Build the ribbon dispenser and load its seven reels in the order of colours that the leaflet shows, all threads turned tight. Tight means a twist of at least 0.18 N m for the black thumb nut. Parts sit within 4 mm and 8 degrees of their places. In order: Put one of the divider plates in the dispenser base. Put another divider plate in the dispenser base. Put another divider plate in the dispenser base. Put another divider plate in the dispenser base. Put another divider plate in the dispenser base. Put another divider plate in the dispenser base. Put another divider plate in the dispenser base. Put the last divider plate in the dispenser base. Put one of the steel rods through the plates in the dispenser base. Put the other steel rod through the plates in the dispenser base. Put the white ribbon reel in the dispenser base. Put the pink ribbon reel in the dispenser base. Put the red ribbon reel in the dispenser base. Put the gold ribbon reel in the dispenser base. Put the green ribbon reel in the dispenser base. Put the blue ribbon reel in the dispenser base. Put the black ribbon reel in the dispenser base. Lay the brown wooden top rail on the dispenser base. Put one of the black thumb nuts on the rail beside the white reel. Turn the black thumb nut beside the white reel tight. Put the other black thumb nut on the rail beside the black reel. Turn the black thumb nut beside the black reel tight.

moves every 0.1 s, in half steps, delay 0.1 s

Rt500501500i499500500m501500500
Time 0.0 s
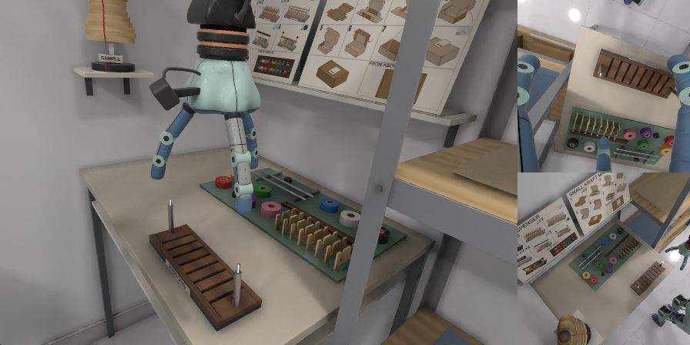C522 R491541349500600500454500589142t500418647i571541647m429541647e429434306

Rt500512500i490494500m510494500
R500498500
Rt500511499i491495499m509495499
Rt500507499i491495499m509495499
Rt500506500i490495500m510495500
Rt500505500i490494500m510494500
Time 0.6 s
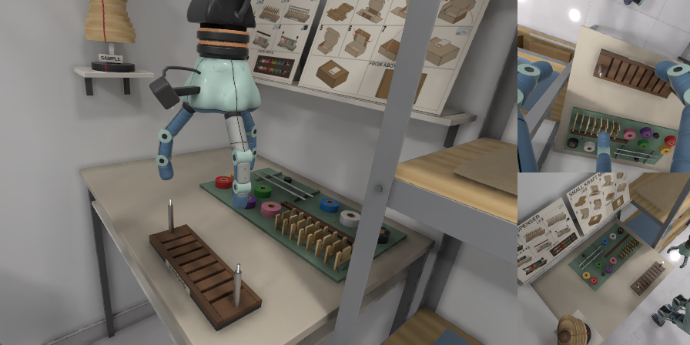C522 R491541349500600500454500589119t500432646i559534647m441534647e429434306

Rt500506500i489494500m511494500
Rt500507500i490494500m510494500
Rt500508500i490494500m510494500
Rt500508500i490494500m510494500
Rt500508500i490494500m510494500
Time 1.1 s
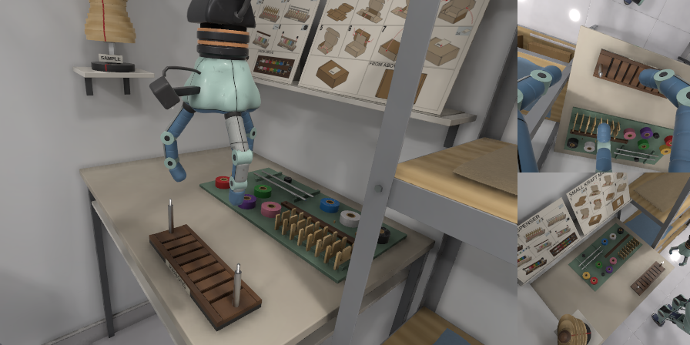C522 R491541349500600500454500589089t500442647i543525647m457525647e429434306

Rt500509500i490494500m510494500
Rt500509500i490494500m510494500
Rt500512500i490494500m510494500
Rt500512500i489494500m511494500
Rt500512500i489494500m511494500
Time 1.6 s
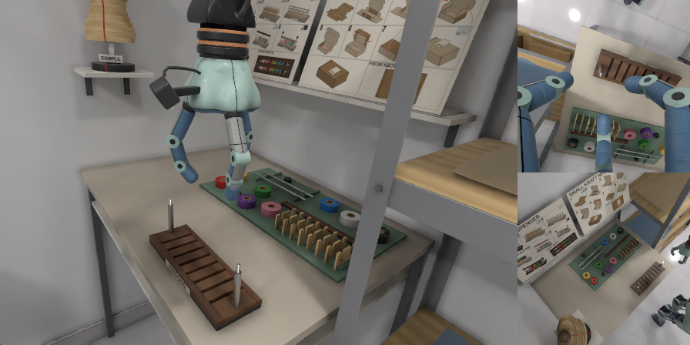C522 R491541349500600500454500589058t500456647i529517647m471517647e429434306

Rt500512500i489494500m511494500
Rt500512500i494496500m506496500
Rt500512500i495497500m505497500
Rt500512500i496498500m504498500
Rt500503499i494496498m506496498
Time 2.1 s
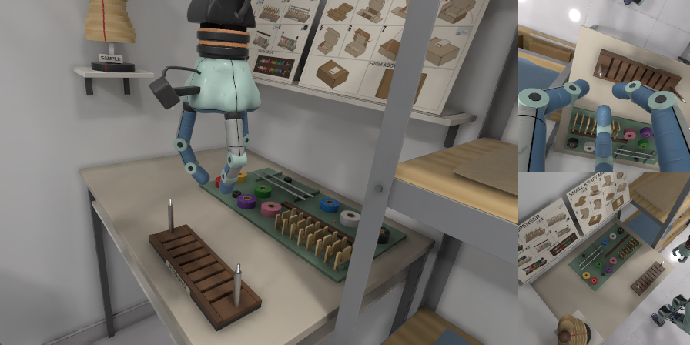C522 R491541349500600500454500589026t500475647i517510647m483510647e429434306

Rt500511494i482489490m518489490
Rt500504499i495497498m505497498
Rt500512496i489494493m511494493
Rt500498503i508506504m492506504
Rt500499501i501501501m499501501
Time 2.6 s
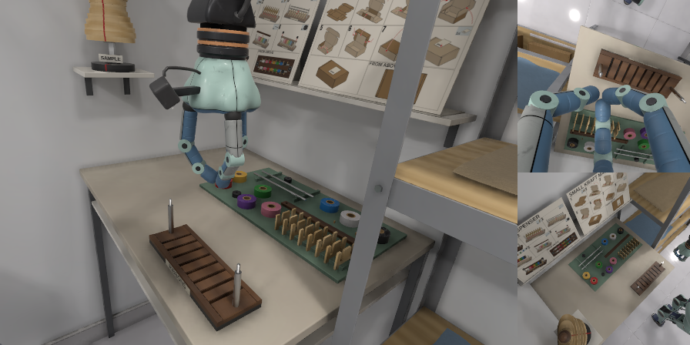C522 R491541349500600500454500589003t500487644i507503643m493503643e429434306

Rt500495503i507505504m493505504
hold
hold
hold
B501502501
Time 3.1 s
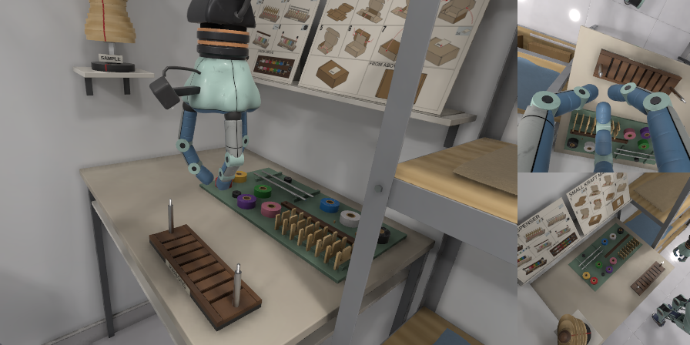C522 R491541349500600500454500589014t500484646i513507646m487507646e429434306

B501505502
B502509502
B504512503
B505516504
B505519506
